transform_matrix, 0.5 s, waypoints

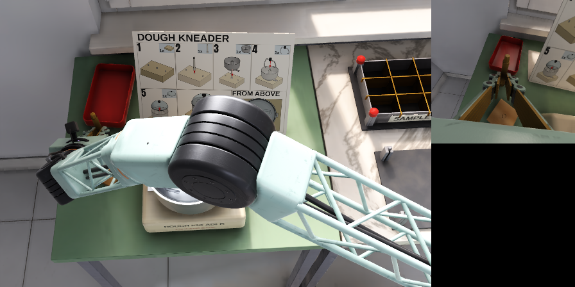R 893 -606 79, 0 -71 -71, -100 0 0, 15. Base. Camera 594 63 1206, -1 -48 -88, -100 7 -2
matrix: 0.001 -1.000 -0.004 0.893 -0.706 0.002 -0.708 -0.606 0.708 0.003 -0.706 0.079; gripper: 0.015
base: 0.000 0.000 0.000

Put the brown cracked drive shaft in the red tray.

matrix: 0.001 -1.000 -0.004 0.894 -0.706 0.002 -0.708 -0.606 0.708 0.004 -0.706 0.115; gripper: 0.000
